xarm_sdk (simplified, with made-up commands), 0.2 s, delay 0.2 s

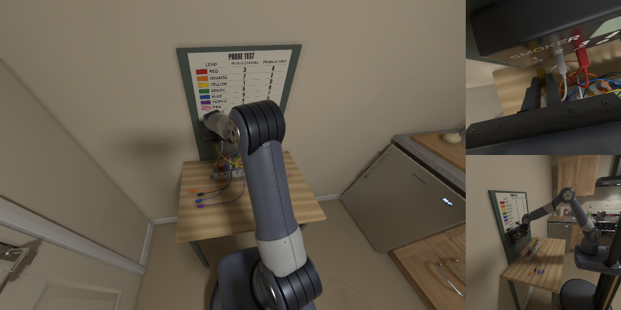R 661 144 1068, 44 0 -90, 0 -100 0, 12. Base. Head -8 45. Camera 22 143 1609, 70 -10 -71, -14 -99 0
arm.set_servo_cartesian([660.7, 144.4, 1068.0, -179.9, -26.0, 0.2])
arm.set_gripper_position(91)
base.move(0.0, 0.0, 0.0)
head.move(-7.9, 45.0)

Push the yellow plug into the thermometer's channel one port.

arm.set_servo_cartesian([674.8, 144.2, 1068.0, -180.2, -27.1, 0.3])
arm.set_gripper_position(0)
head.move(-7.9, 45.1)
